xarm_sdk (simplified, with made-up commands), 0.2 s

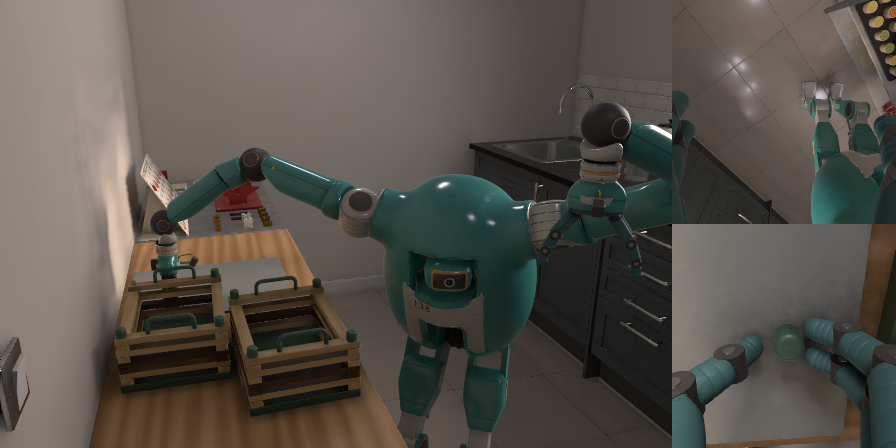R 221 -757 829, 3 2 -100, 79 61 3, 30, tips 0 -24 145, 12 23 147, -12 23 147. L 399 313 1169, 0 0 -100, 0 -100 0, 126, tips 0 75 145, 12 -74 147, -12 -74 147. Base. Camera 1432 306 1552, -87 -39 -31, -41 91 -2
right.set_servo_cartesian([221.1, -756.7, 828.9, 178.1, 0.2, 127.9])
right.set_gripper_position(199)
right.move_thumb(0.0, -23.8, 145.5)
right.move_index(11.5, 22.8, 146.9)
right.move_middle(-11.5, 22.8, 147.0)
left.set_servo_cartesian([398.6, 313.0, 1169.1, 179.9, -0.1, 0.0])
left.set_gripper_position(850)
left.move_thumb(0.0, 75.1, 145.4)
left.move_index(11.5, -74.1, 146.5)
left.move_middle(-11.5, -74.1, 146.5)
base.move(0.0, 0.0, 0.0)

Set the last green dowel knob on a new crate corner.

right.set_servo_cartesian([221.3, -756.8, 829.0, 178.2, 0.3, 127.8])
right.set_gripper_position(188)
right.move_thumb(0.0, -21.8, 145.5)
right.move_index(11.5, 20.4, 146.8)
right.move_middle(-11.5, 20.2, 147.0)
left.set_servo_cartesian([398.6, 313.1, 1168.8, 179.9, -0.1, 0.0])
